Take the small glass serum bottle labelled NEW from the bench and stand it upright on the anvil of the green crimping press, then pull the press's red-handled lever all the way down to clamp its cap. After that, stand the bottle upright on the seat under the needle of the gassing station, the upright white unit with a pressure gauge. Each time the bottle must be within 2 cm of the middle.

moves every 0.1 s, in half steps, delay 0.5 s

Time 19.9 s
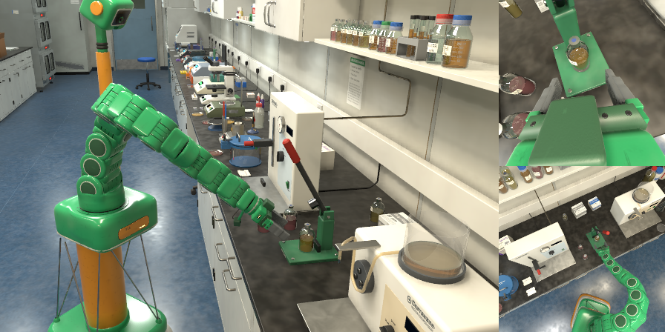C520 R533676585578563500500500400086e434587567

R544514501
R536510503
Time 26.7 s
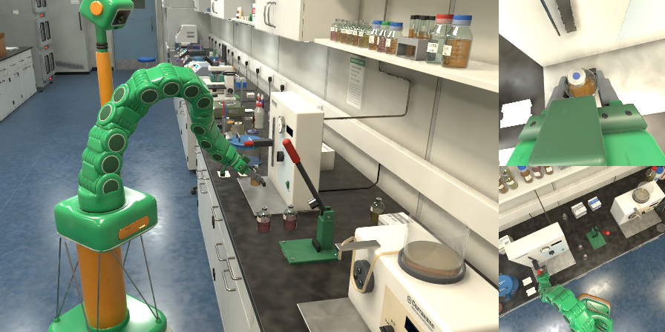C520 R511686724577563512516499401054e453583685

R487494497
R472490495499500502500
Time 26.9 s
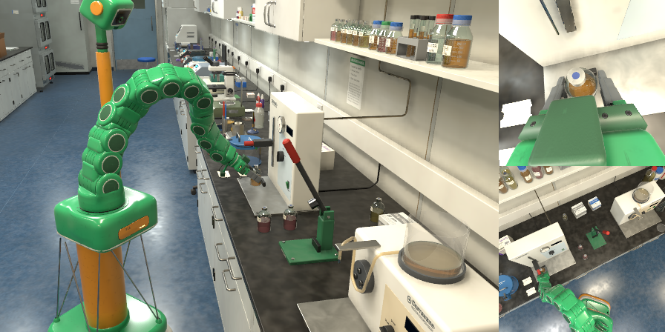C520 R511686724577563513516500401067e453583685

R449484493498500507500
R427474490499500511500
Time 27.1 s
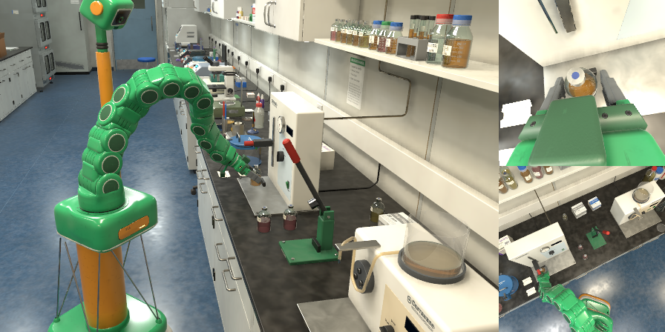C520 R511686724577563513516500401068e453583685

R419460490499504519500
R421452490496506526500
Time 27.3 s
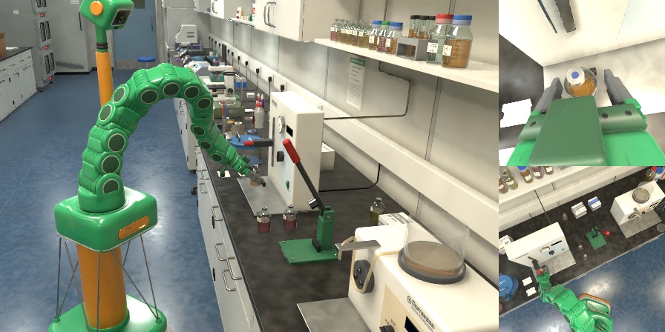C520 R511686724577563513516500401089e453583684

R429448490496506526500e439416495
R440452491498508525500e450428490
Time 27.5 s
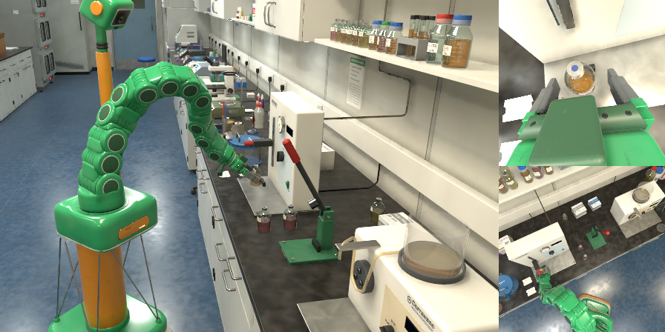C520 R507684723576564512516500401094e451582684

R457460495499506521500
R473472499500504516500
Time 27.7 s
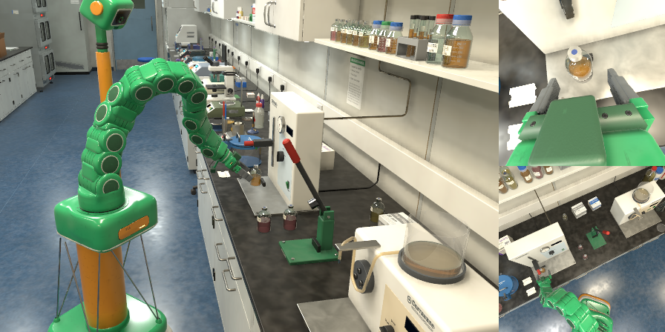C520 R498681722573567512516500401094e447577683

R487488499
R496496499
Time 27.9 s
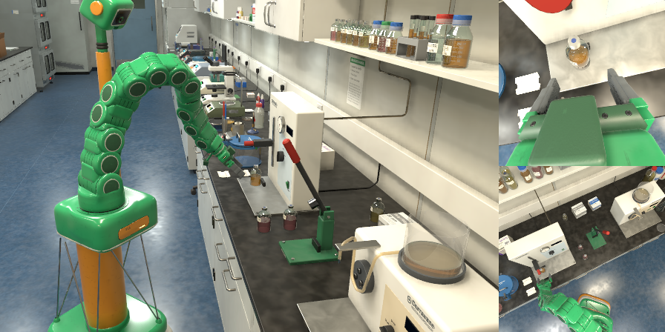C520 R490676720567574509514500401094e440569682

hold
hold
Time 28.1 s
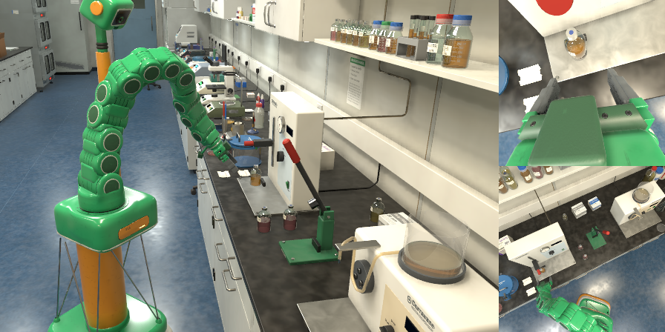C520 R484671719560580506511500401094e435561681

hold
hold
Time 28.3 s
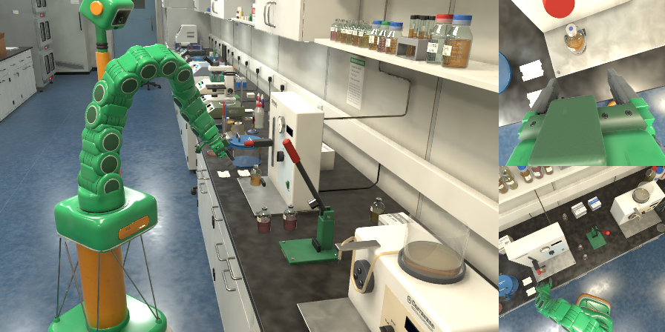C520 R482669719556583505509500400094e432557680

hold
hold
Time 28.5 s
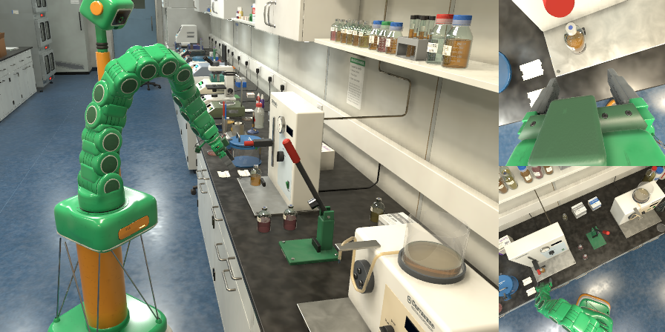C520 R481669719556583505509500400094e432557679

hold
hold
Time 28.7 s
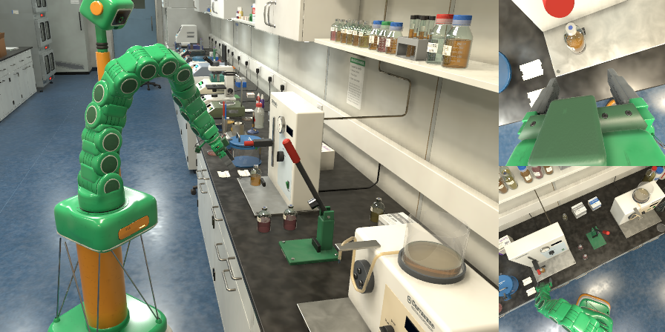C520 R481669719556583505509500400094e432557679

hold
hold
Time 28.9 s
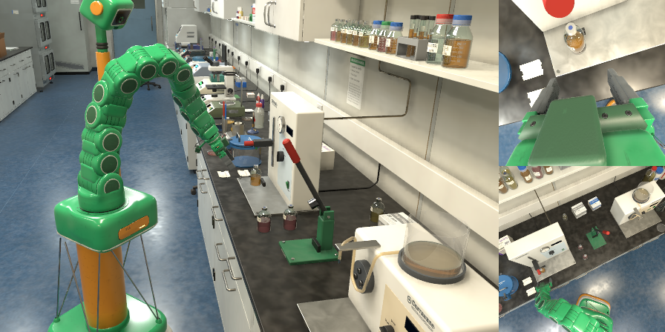C520 R481669719556583505509500400094e432557679

hold
hold
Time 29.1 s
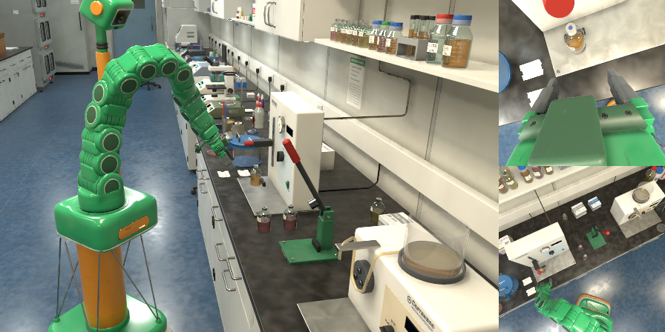C520 R481669719556583505509500400094e432557679

done
